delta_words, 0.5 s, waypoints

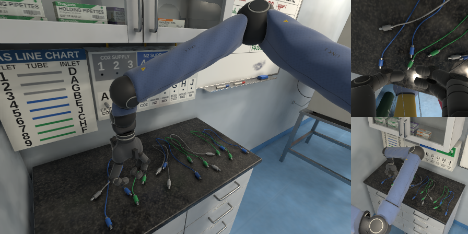R -131 532 482, 5 100 -5, 63 1 77, 23, tips 0 -23 158, 15 22 160, -15 22 160. Base. Camera 644, 3 47 88, 100 -7 0

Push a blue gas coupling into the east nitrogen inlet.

R left 48 down 50 near 66 cw 9 open 1t500500500i500500500m500500500 B500500500
